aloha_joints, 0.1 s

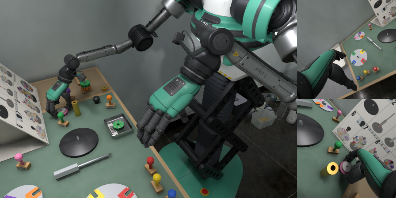R joints 43 16 -19 54 34 -54 -15, 651 -230 16, 0 0 -100, 95 30 0, 40, tips 15 18 125, 24 72 125, 6 73 126, -10 40 66, -21 39 60. L joints 23 56 -5 128 50 -92 33, 448 288 268, 0 0 -100, -100 0 0, 96, tips 15 12 123, 21 -106 124, 4 -106 125, -12 -107 122, -28 -104 102. Torso joints 317. Base. Camera 648 613 640, -35 -71 -60, -89 46 -2
[0.405, 0.983, -0.082, 2.228, 0.879, -1.613, 0.577, 1.00, 0.015, 0.012, 0.123, 0.021, -0.106, 0.124, 0.004, -0.106, 0.125, -0.012, -0.107, 0.122, -0.028, -0.104, 0.102, 0.745, 0.286, -0.333, 0.950, 0.589, -0.938, -0.267, 0.42, 0.015, 0.018, 0.125, 0.024, 0.072, 0.125, 0.006, 0.073, 0.126, -0.010, 0.040, 0.066, -0.021, 0.039, 0.060, 0.317, 0.000, 0.000, 0.000]

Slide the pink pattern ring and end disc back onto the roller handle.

[0.405, 0.983, -0.082, 2.228, 0.879, -1.613, 0.577, 1.00, 0.015, 0.012, 0.123, 0.021, -0.106, 0.124, 0.004, -0.106, 0.125, -0.012, -0.107, 0.122, -0.028, -0.104, 0.102, 0.744, 0.286, -0.333, 0.950, 0.589, -0.938, -0.267, 0.27, 0.015, 0.023, 0.124, 0.024, 0.072, 0.125, 0.006, 0.070, 0.125, -0.010, 0.040, 0.065, -0.021, 0.039, 0.060, 0.317, 0.000, 0.000, 0.000]
